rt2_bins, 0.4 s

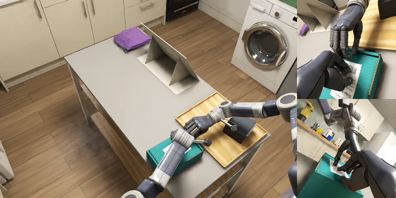R 499 -139 89, 5 73 -69, 10 68 73, 13, tips 16 34 123, 21 63 125, 4 61 124, -13 64 122, -28 66 109. L 491 -78 84, -7 7 -100, -73 68 9, 10, tips 15 -34 124, 21 -59 125, 4 -59 125, -13 -60 122, -28 -62 109. Base. Camera 117 391 1111, 52 -39 -76, -60 -80 0

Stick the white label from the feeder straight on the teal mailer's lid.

0 128 128 128 128 128 128 131 127 126 128 128 128 128 127 129 128 128 128 128 128 128 128 140 127 128 128 128 128 210 128 128 128 127 127 128 128 127 128 128 128 128 128 128 128 128 128 128
